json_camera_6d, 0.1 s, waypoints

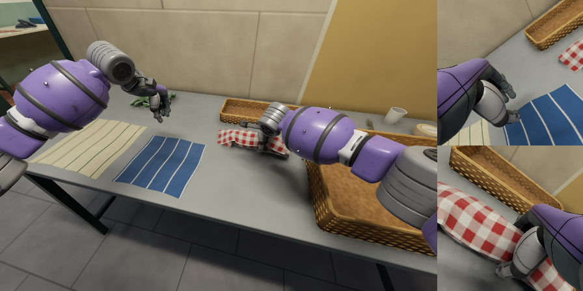R 170 -6 656, 2 71 71, 31 -68 67, 51, tips 17 12 124, 21 79 125, 4 77 126, -13 76 122. L -187 -100 563, 0 73 68, -25 66 -71, 22, tips 15 -28 124, 21 -65 126, 4 -65 125, -12 -66 122. Base. Head 14 43. Camera 470, 0 -73 -68
{"right": {"position": [0.170, -0.006, 0.656], "rotation": [-0.952, -0.206, 0.227, 0.306, -0.677, 0.669], "gripper": 0.051, "thumb": [0.017, 0.012, 0.124], "index": [0.021, 0.079, 0.125], "middle": [0.004, 0.077, 0.126], "ring": [-0.013, 0.076, 0.122]}, "left": {"position": [-0.187, -0.100, 0.563], "rotation": [0.969, 0.166, -0.184, -0.248, 0.662, -0.708], "gripper": 0.022, "thumb": [0.015, -0.028, 0.124], "index": [0.021, -0.065, 0.126], "middle": [0.004, -0.065, 0.125], "ring": [-0.012, -0.066, 0.122]}, "base": [0.000, 0.000, 0.000], "head": [0.251, 0.752]}

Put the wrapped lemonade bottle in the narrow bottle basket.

{"right": {"position": [0.177, -0.039, 0.634], "rotation": [-0.952, -0.208, 0.224, 0.305, -0.684, 0.662], "gripper": 0.037, "thumb": [0.020, 0.060, 0.108], "index": [0.021, 0.051, 0.118], "middle": [0.004, 0.061, 0.121], "ring": [-0.012, 0.068, 0.120]}, "left": {"position": [-0.187, -0.100, 0.563], "rotation": [0.969, 0.166, -0.184, -0.248, 0.662, -0.708], "gripper": 0.023, "thumb": [0.015, -0.027, 0.124], "index": [0.021, -0.066, 0.125], "middle": [0.004, -0.066, 0.126], "ring": [-0.012, -0.065, 0.121]}, "base": [0.000, 0.000, 0.000], "head": [0.251, 0.751]}
